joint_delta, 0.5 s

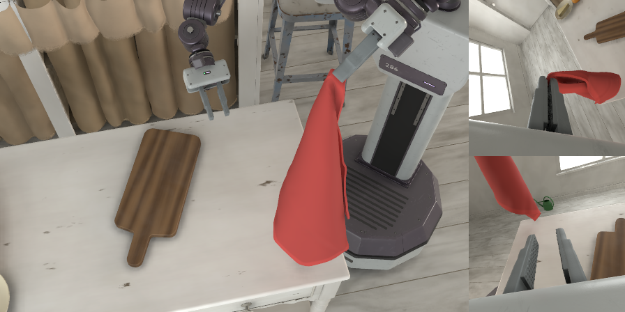R joints 52 94 -58 110 -16 33 -103, 506 -344 1020, 58 75 -32, 79 -61 0, 29. L joints 160 -5 -128 48 -51 51 -108, 588 -44 1449, 71 -32 -63, -67 -5 -74, 2. Torso joints 639. Camera 1166 153 2175, -43 -30 -85, -55 83 -1

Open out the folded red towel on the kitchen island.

R514442518491482462508503 L486518525543513437343498 T498
